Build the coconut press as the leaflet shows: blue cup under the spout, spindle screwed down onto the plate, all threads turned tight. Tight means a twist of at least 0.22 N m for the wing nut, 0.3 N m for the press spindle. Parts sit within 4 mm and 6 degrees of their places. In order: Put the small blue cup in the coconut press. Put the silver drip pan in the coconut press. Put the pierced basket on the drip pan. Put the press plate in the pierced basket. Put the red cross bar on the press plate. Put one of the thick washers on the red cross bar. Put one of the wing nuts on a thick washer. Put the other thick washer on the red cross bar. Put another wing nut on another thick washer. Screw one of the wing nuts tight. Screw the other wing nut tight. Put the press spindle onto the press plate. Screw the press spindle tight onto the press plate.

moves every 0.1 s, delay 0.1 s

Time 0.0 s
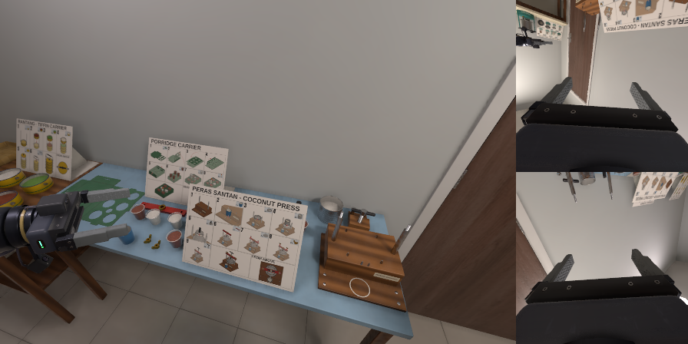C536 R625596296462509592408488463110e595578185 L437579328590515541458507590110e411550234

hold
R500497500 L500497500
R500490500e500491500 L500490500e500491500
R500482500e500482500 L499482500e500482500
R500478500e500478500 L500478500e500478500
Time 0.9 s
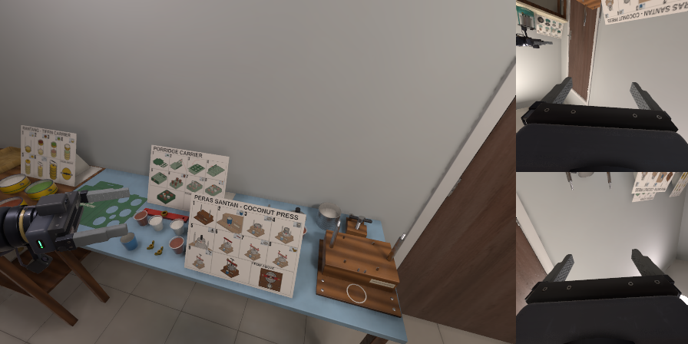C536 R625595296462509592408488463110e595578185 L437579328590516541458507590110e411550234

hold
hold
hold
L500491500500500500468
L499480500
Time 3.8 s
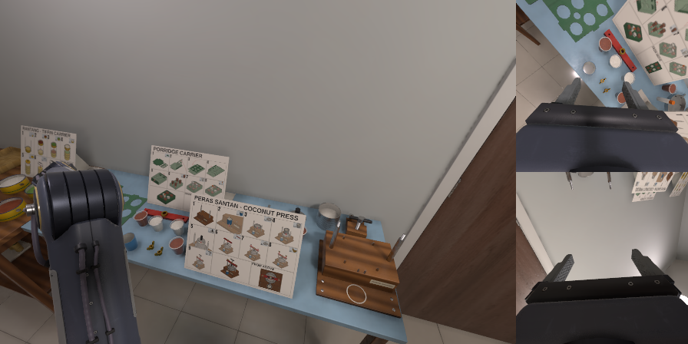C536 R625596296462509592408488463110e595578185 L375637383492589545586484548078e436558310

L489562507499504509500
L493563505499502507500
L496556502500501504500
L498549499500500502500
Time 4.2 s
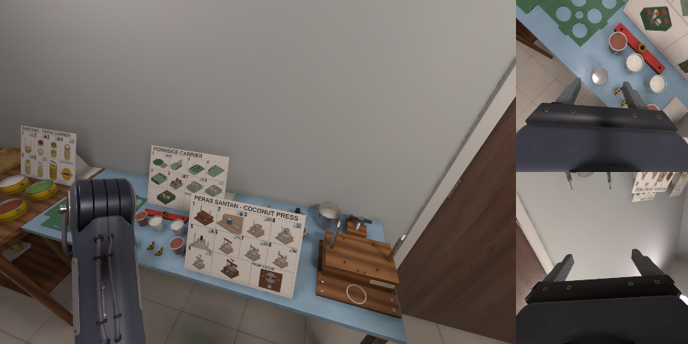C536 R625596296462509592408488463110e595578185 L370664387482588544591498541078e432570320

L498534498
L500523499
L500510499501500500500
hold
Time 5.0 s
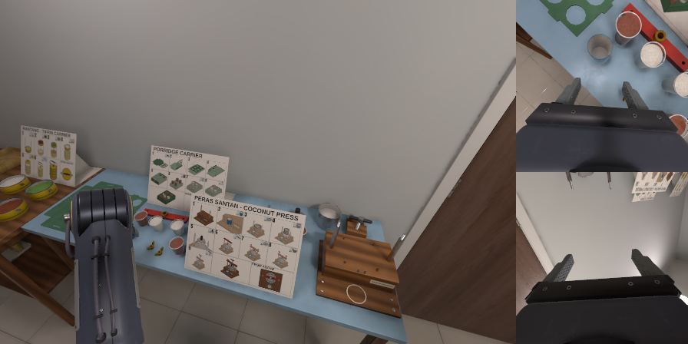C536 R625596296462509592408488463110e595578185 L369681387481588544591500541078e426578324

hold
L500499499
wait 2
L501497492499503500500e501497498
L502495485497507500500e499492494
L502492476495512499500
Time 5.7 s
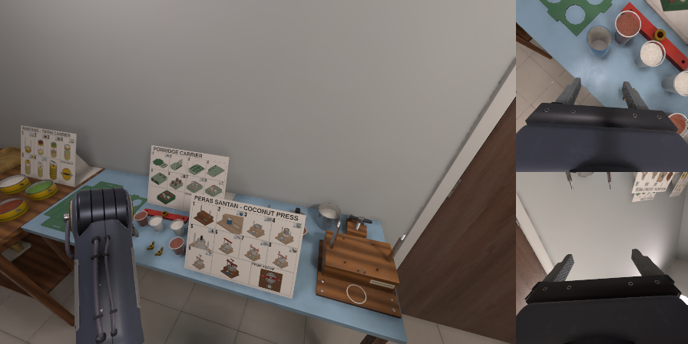C536 R625596296462509592408488463110e595578185 L370681386481588544592500539078e427577323

L503490469493516499500
L504490465493518499500
L504491468494517498500
L502493476496513498500
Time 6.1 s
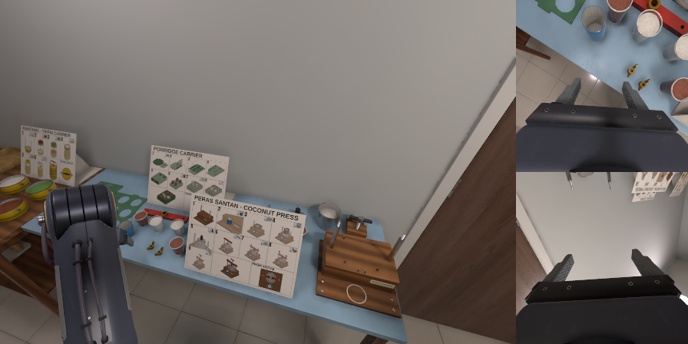C536 R625595296462509592408488463110e595578185 L371677374491592539598502518078e423570317

L502495484498509499500
L501497492499504499500
hold
L500500499
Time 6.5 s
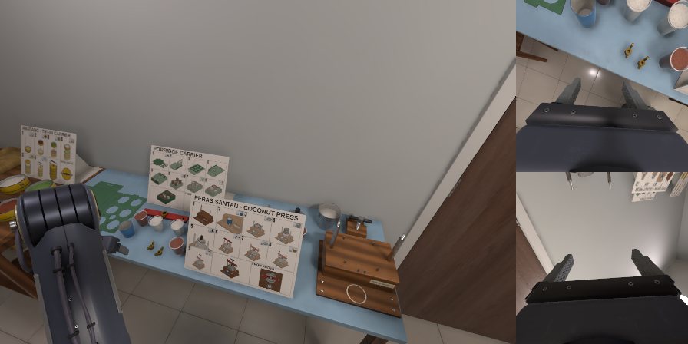C536 R625595296462509592408488463110e595578185 L372675367498593536600500504078e420567313

L500500499
B501500500
B508503501
B520507502
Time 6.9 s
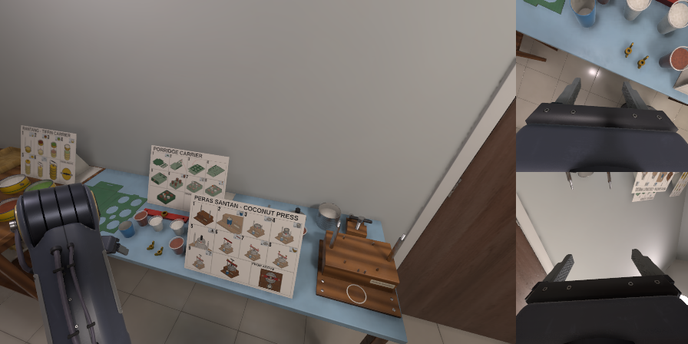C536 R625595296462509592408488463110e595578185 L372675367499593536600500504078e420567313

B534512503
B546516504
B553519505
B554519506
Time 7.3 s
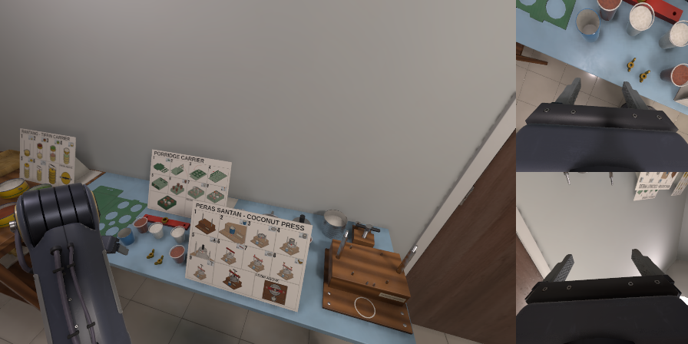C536 R625595296462508592408488463110e595578186 L372674367498593536600500504078e420567314

B552518506
B545516505
B534512503
B522508502
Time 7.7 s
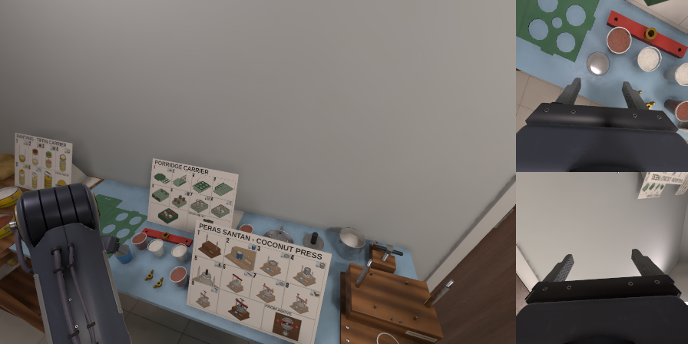C536 R625595295462509592408488463110e595578184 L372675366499593536600500504078e420567312

hold
hold
hold
hold
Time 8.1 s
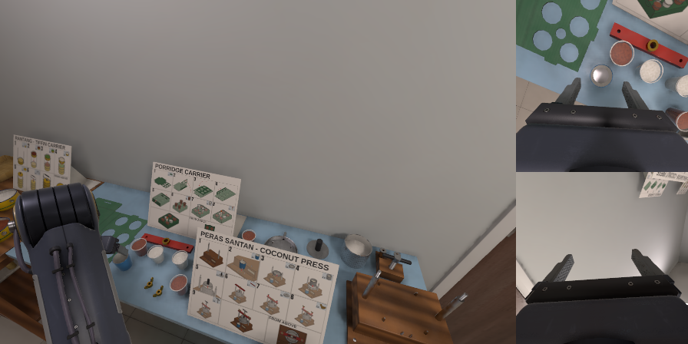C536 R625595295462509592408488463110e595578184 L372675366499593536600500504078e420567311

hold
hold
hold
R498492499500500498460 L500505498
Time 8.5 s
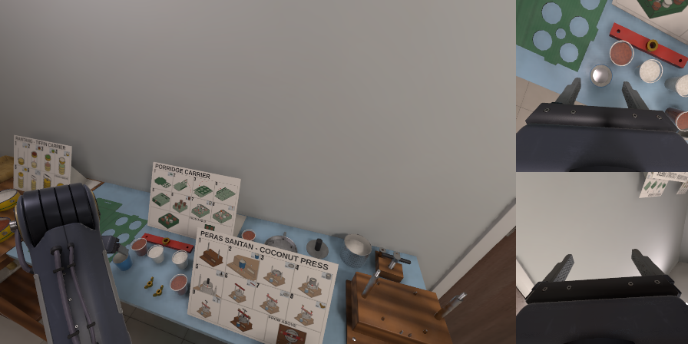C536 R625595296462509592408488463110e595578185 L372675367499593536600500504078e420567313

R496486501501499494460 L499511498
R491487503502498487460 L498513498
R487493505503497479500 L498510499
R481499507503496470460 L500505499
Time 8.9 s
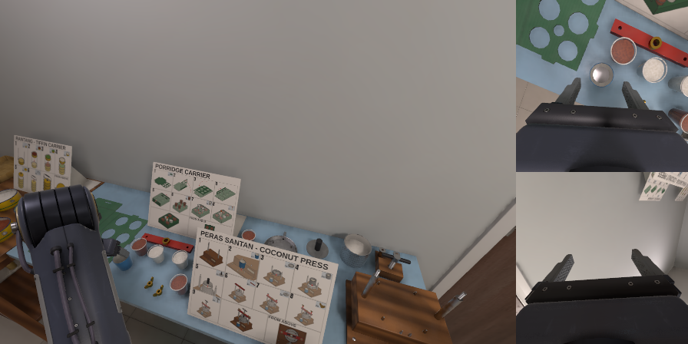C536 R624592296462510592408494462110e593576185 L372678366499593536600500504078e419569314

R477505509504494465460 L500502499
R476509510505492463460e499506495 L500500499
R476512510505490463460e502508496
R477513509504489463500e502505498
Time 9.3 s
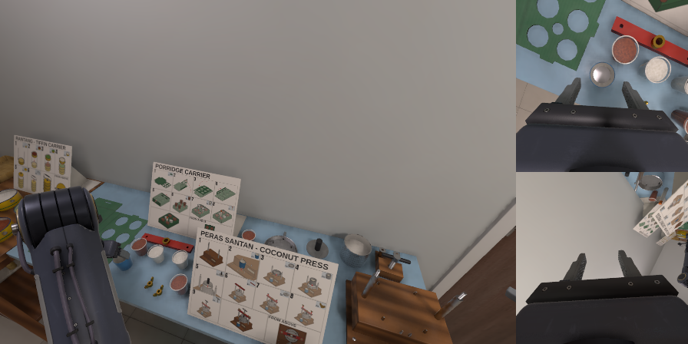C536 R614593301463525590422543456053e591576184 L372680366499593536600500504078e418570314

R476513509504488463500e503502500
R476513509504486464500e505501502
R476513509503485466500e506499504
R476513510503484466500e507497507
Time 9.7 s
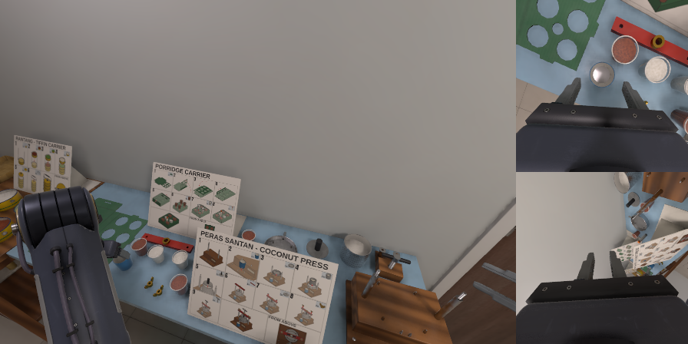C536 R604599305465540585466579449028e593578184 L372680366499593536600500504078e418570314

R476513510503483466500e508495509
R476513509503482467500e510495511
R476513509502480467500e510492513
R476513510502478468500e511490517
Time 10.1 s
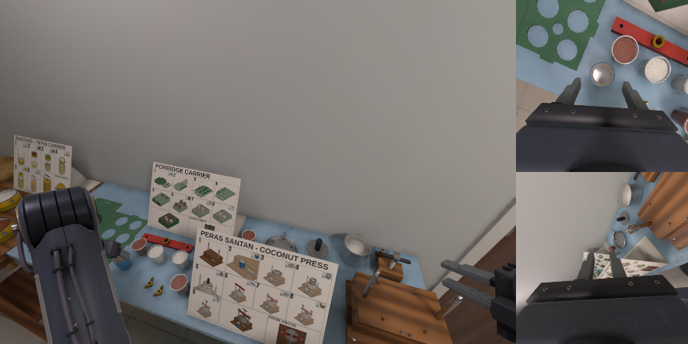C536 R593605310468553578522585451028e596576187 L372680366499593536600500504078e418570314

R476513511501478469500e512488520
R477513512501477470500e512485524
R478513513501475471500
R478514515501474472500
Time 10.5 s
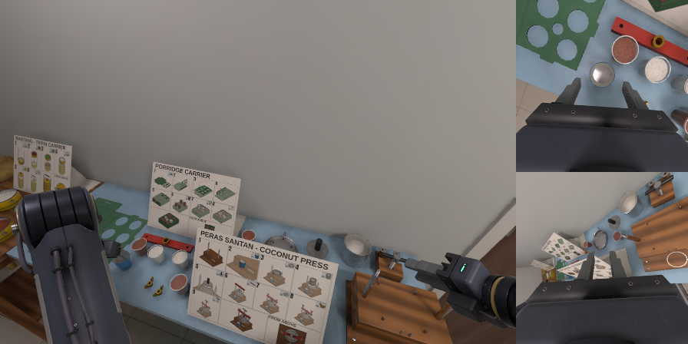C536 R583611315472566569572562469028e601571196 L372680366499593536600500504078e418570314

R478514516500473473500
R478513518500472473500
R480512520500472475500
R481513521499471476500
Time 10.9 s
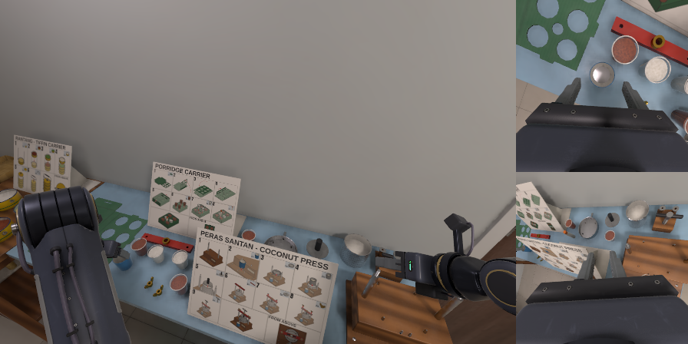C536 R573617322476577558596526506028e604561212 L372680366498593536600500504078e418570314

R481513522499470477500
R481512523498470479500
R482512523498470481500
R485510521498472483500
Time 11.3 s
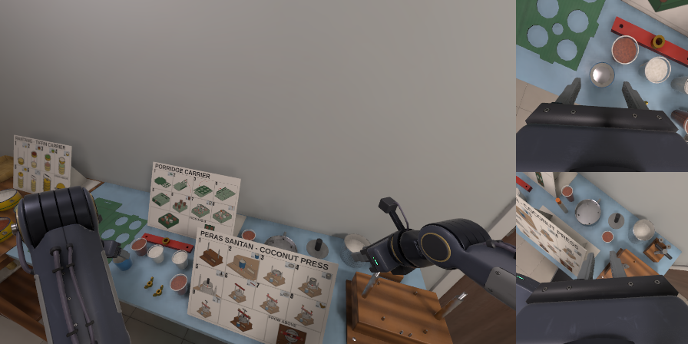C536 R565622331480585548590497543028e596547234 L372680366498593536600500504078e418570313

R487508519499475485500e431474538
R487508519499475486500e445486537
R485512521497471486500
R483513524496467485500
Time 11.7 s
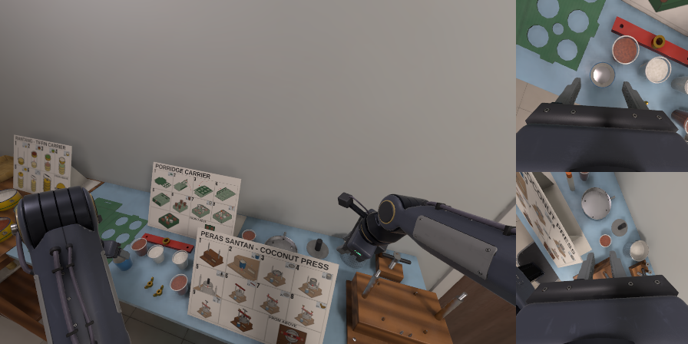C536 R558627342485592537559478578028e570537251 L372680366499593536600500504078e418570313

R482513525495465485500
R482513525495464487500
R482514525494464488500
R482515526494464489500e479517544
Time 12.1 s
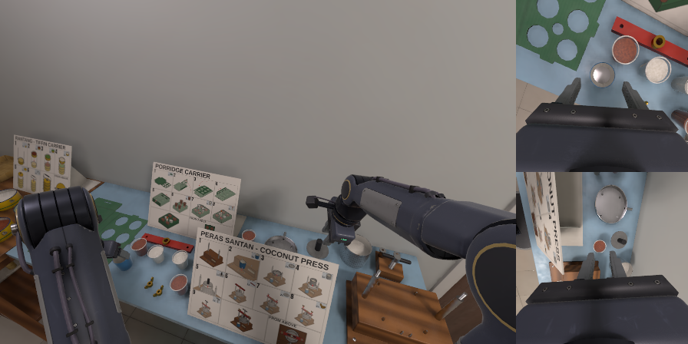C536 R551633352490596525514477596028e556539270 L372680366499593536600500504078e418570313

R482522526493463491500e480522546
R483531525493464492500
R485545522494467494500
R487555518495473496500
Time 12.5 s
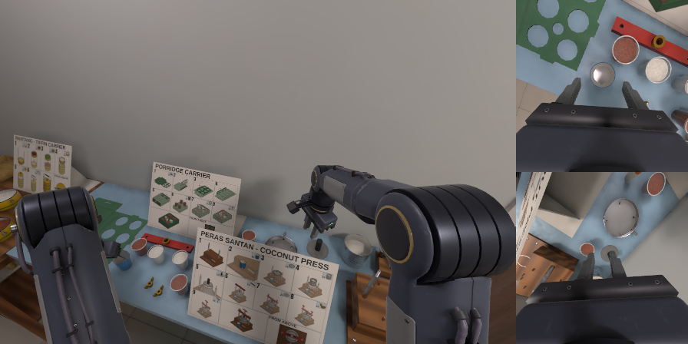C536 R542644365497600508452491587028e548548290 L372680366499593536600500504078e418570313

R491563513496480497500
R495562509497487499500e490537535
R498560504499493500500
R500552501500497500500
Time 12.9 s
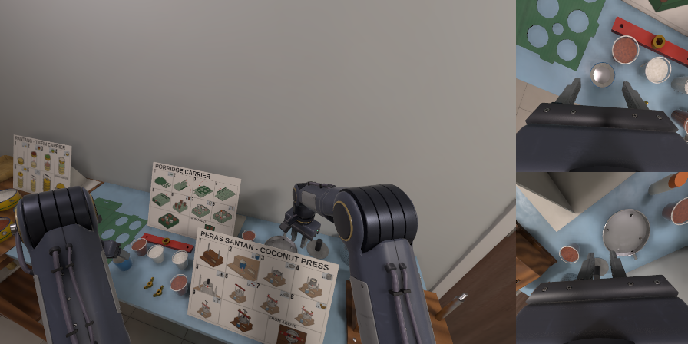C536 R537670371500600500427500568028e544564308 L372680366499593536600500504078e418570313

R500538499
R501524500501500500500
R501510499
hold
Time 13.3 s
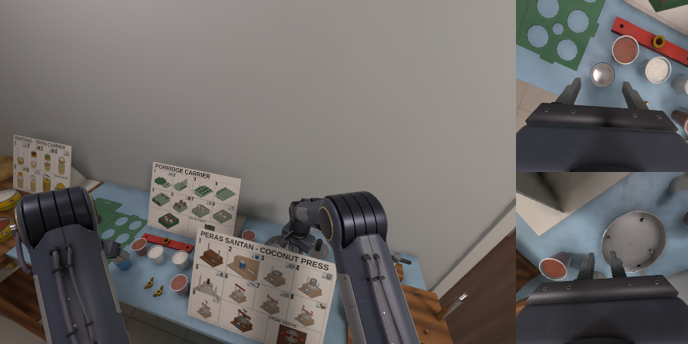C536 R537686372500600499425501566028e543574315 L372680365499593536600500504078e418569313

hold
hold
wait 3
R501499499 L502498499
hold
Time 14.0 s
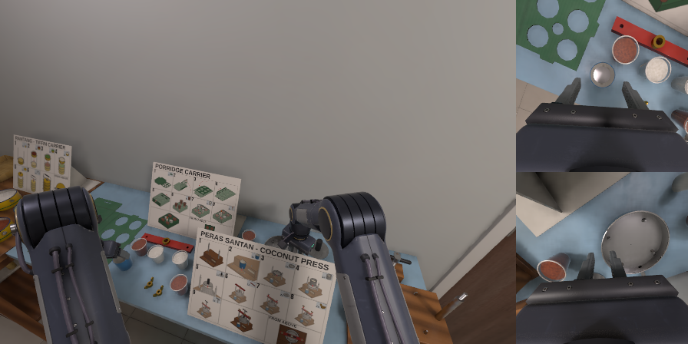C536 R537688372500600500425500566028e543574315 L372680366499593536600500504078e418570313

hold
R501499499 L500499499
hold
L501502500
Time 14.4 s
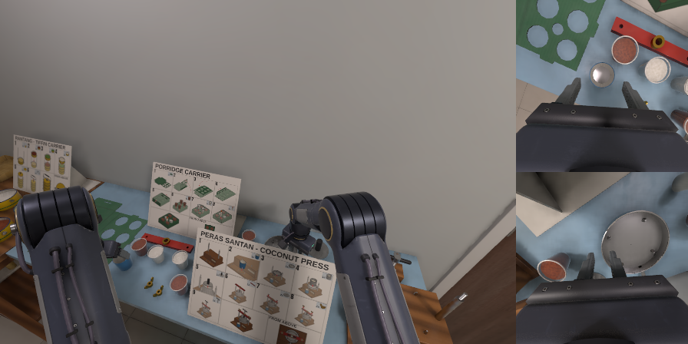C536 R537688372500600500425500566028e543574315 L372680366499593536600500504078e418569313

L501508502
R501503499 L500514505
R500509500 L500517506
R500516500 L501518506
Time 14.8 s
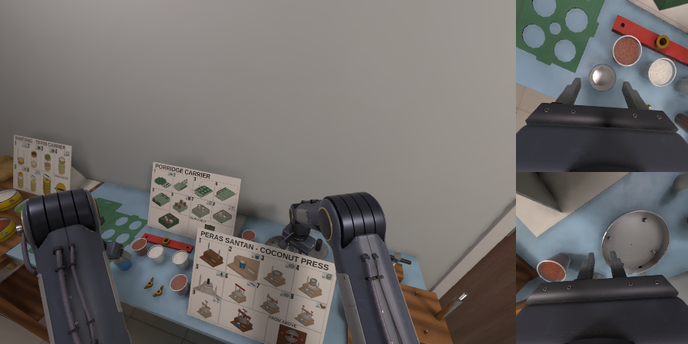C536 R537689372500600500425500566028e543575316 L372685367499593536600500504078e417572315

R500521499 L501518506
R501520498 L501516506
R501515499 L500512505
R501509499 L500508502
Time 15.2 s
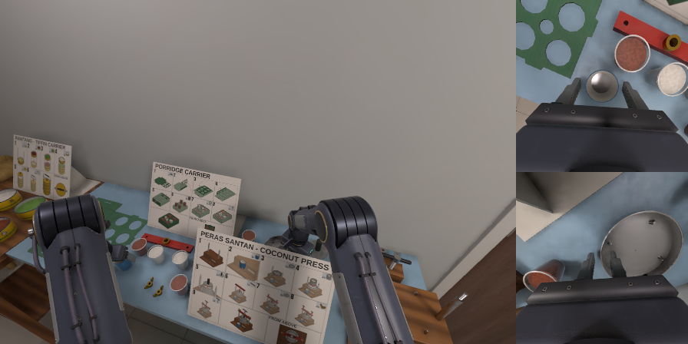C536 R537697372500600500425500566028e542580319 L372693370499593536600500504078e415579318

hold
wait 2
R501499499500500500472 L501499499500500500471
hold
hold
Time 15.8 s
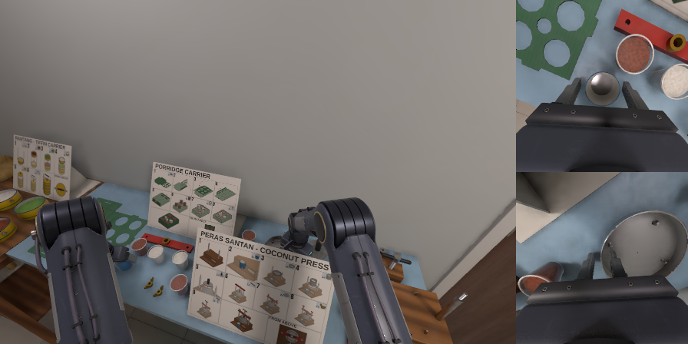C536 R537699372500600500425500566028e542581320 L372694371499593536600500504078e415581319

hold
hold
hold
hold
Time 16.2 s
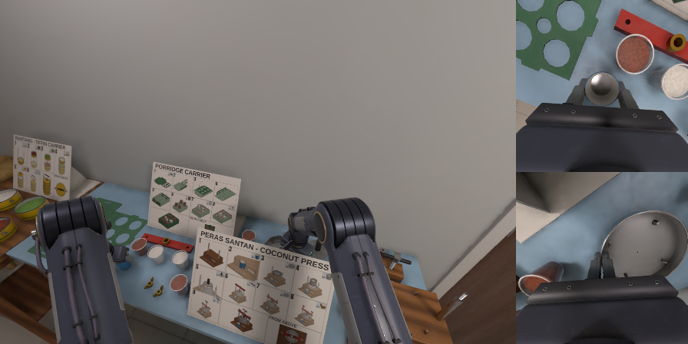C536 R537699372500600500425500566004e542581320 L372694371499593536600500504055e415581319

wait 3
R500490499e495496497 L501489499
R500478499 L501478499
R501462499 L501463499e515481496
R502451497501502500500 L502452498
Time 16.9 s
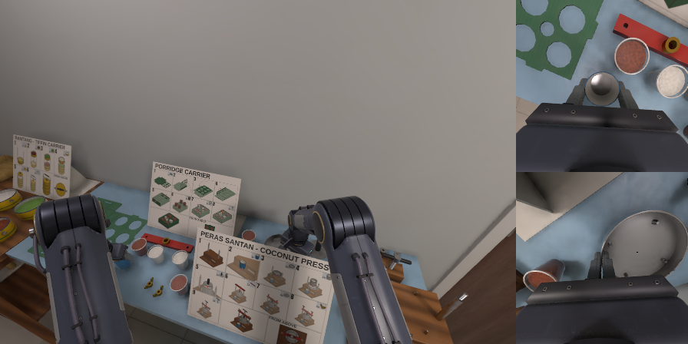C536 R537694372500600500425501566003e541579318 L372690371499593536600500504055e416578317

R504441493501508500500 L507442497
R507438487500516500500 L511438494500501500500
R510444481500526501500 L520440491500502500500
R512449477500534501500e498468467 L528442488500503500500
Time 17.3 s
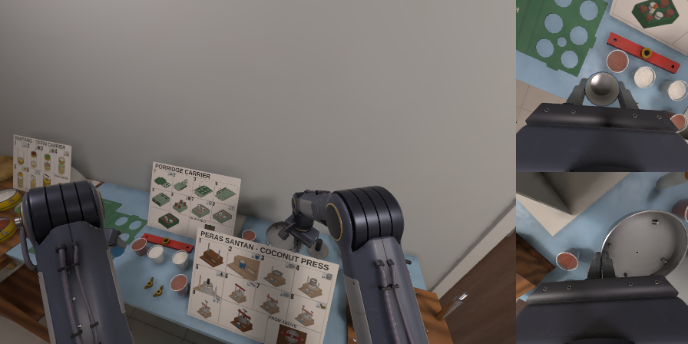C536 R538671369501600500433500575003e543564307 L374667370499593536600500504055e424564311

R513461477500536500500 L538451483499504500500
R511469479500538500500 L546457480499505500500e527467461
R511477482500538500500 L552468478500506500500e523471458
R511478485500538500500 L558476476500506500500
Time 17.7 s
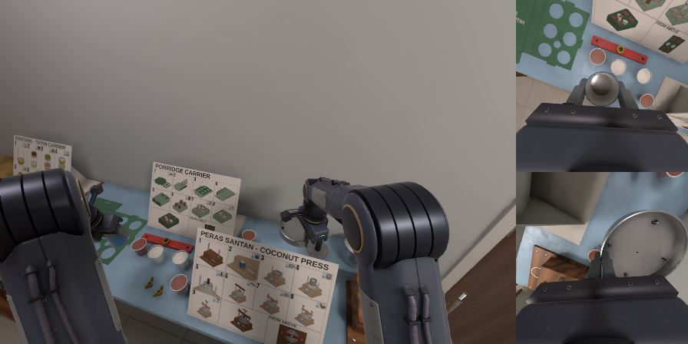C536 R543654360500600500480500598003e542552294 L389645364500593536600500498055e435548295

R510479488500537500500 L559482476499506500500
R510479492500537501500 L560485477499507500500e498486449
R511479495500537500500e491497490 L561486479500507500500e480493447
R513479497500538500500e490498492 L563486480500507499500e466501452
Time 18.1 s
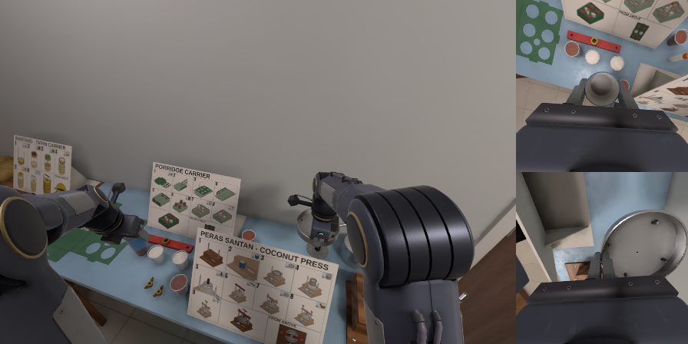C536 R547646355500600500530500596003e540548287 L410638355503593536600500491055e439539274

R514479499501537500500e492499496 L562486484500506499500e466506467
R517479503501537500500 L563486488500506500500
R520479505500538500500 L566485490500507500500
R523479505500538500500 L565485493500507500500
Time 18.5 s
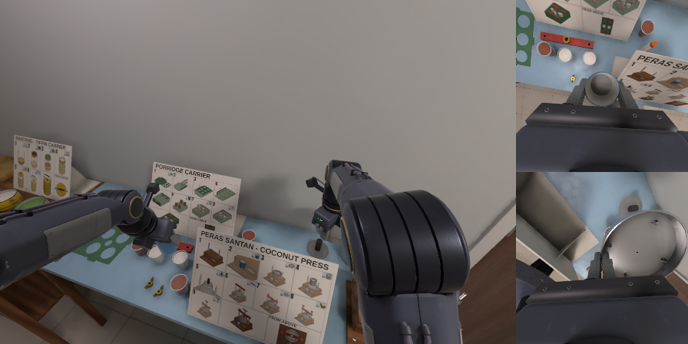C536 R553636355500600500581500559003e537547285 L440631348507593535598500480055e426540259

R526479506500538499500 L565486496500506500500
R528479507500537499500e497507510 L566486499500506499500
R528481507501534500500e499508512 L566486501500506499500
R526483506501530500500 L564486503500506499500
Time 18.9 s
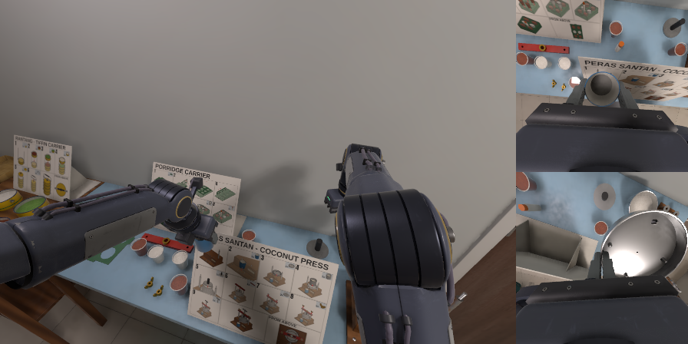C536 R564627358500600500600500506003e536549288 L468626346510593534596501471055e434538261

R521487504500522499500 L564487503500506500500
R514491502500514499500 L564487504500506500500
R507495500500507500500 L558488503500506499500
L549490502500505499500
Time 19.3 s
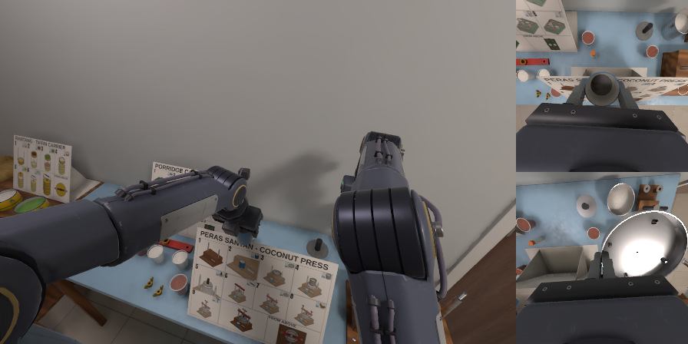C536 R572621361500600500596500471003e537551291 L496620348512594533593501463055e452536265

L537492502500504499500
R500499499500500499500 L524494501
L511497500501501499500
hold
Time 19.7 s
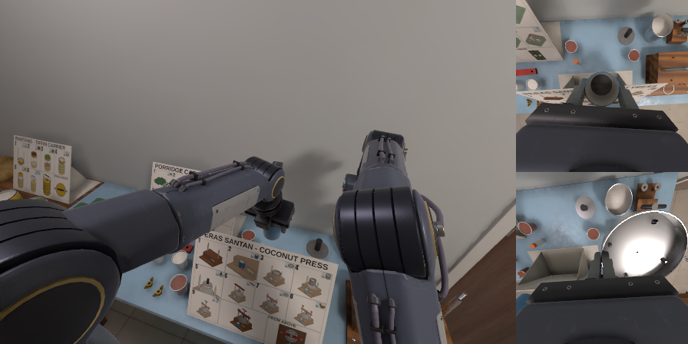C536 R573621361500600500595500469003e537551292 L512617349515594532591500457055e462537268

R499499498 L499499499
hold
hold
hold
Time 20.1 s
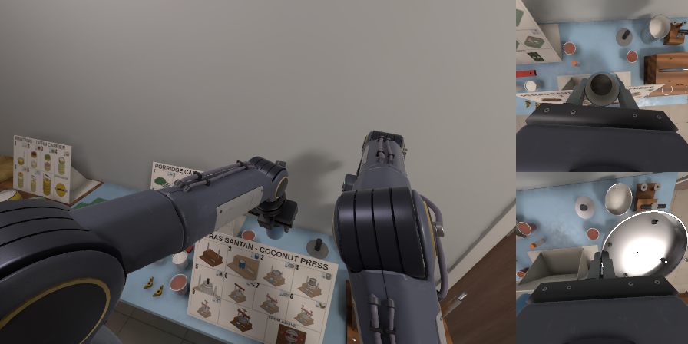C536 R573621361500600500595500469003e537551291 L514617349516593532590500457055e462537269

L498499499
R499499499
hold
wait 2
B498498497
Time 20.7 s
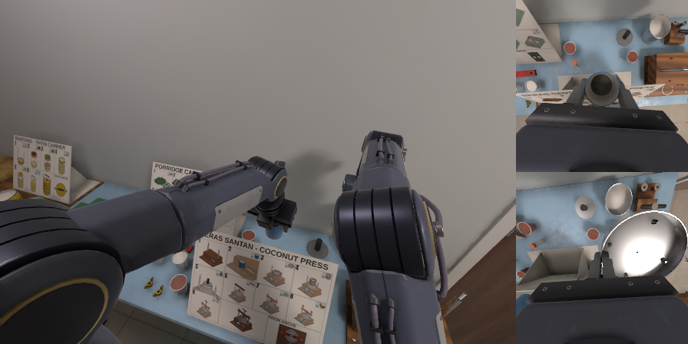C536 R573621361500600500595500469003e537551291 L513617349516593532590500457055e462537268

B489492488
L500499498 B476483476
B465474465
L503498495 B458469457
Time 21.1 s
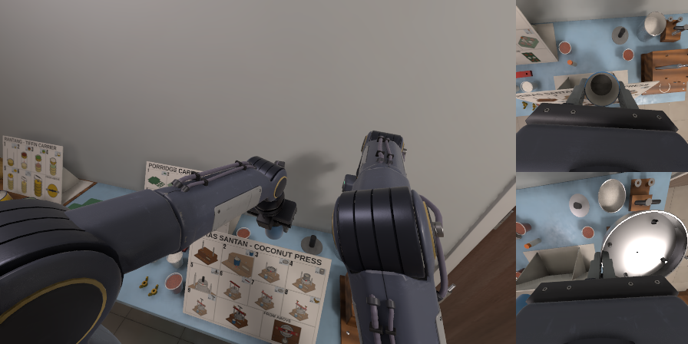C536 R573621360500600500595499469003e540551287 L513617349516593532590499457055e464536265

B456468455
B459471458
B467475465
R497499501 B477483475
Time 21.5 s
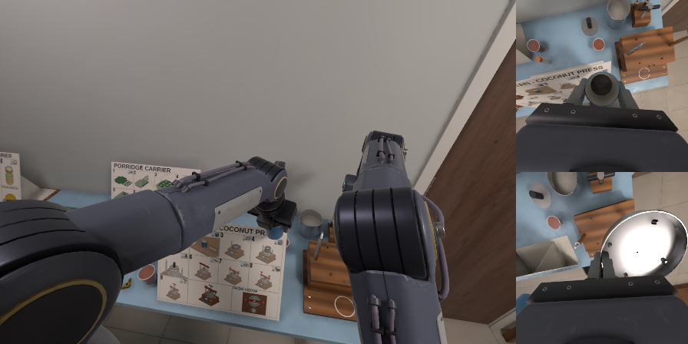C536 R573621361500600500595500469003e536551292 L513616349515593533590500457055e461537269

hold
hold
hold
hold
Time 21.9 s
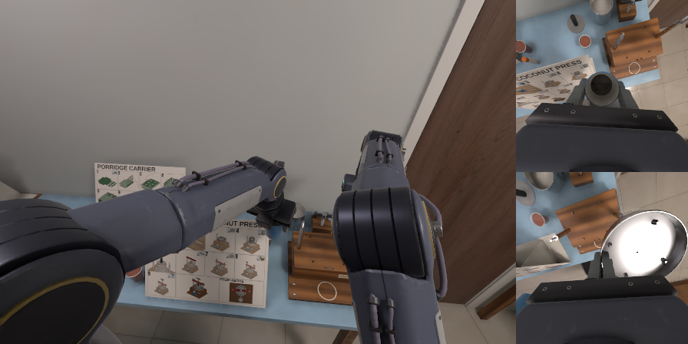C536 R572621361500600500595500469003e536551292 L513617350515593533590500457055e462537269

hold
hold
hold
hold
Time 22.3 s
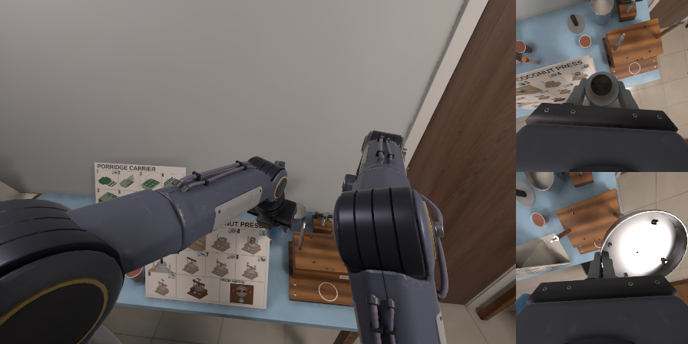C536 R573621361500600500595500469003e537551292 L513617349516593533590500457055e462537269

hold
hold
hold
Le495500505
Le489501509
